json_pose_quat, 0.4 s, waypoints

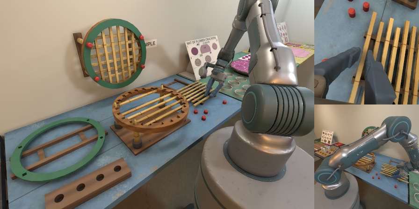R 473 -293 36, -10 50 -86, 98 18 -1, 18. Base. Camera -91 427 516, 71 -45 -54, -53 -85 0
{"arm": {"position": [0.473, -0.293, 0.036], "rotation": [0.203, -0.619, -0.740, -0.166], "gripper": 0.018}, "base": [0.000, 0.000, 0.000]}

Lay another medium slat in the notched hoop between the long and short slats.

{"arm": {"position": [0.471, -0.294, 0.027], "rotation": [0.203, -0.619, -0.740, -0.165]}}
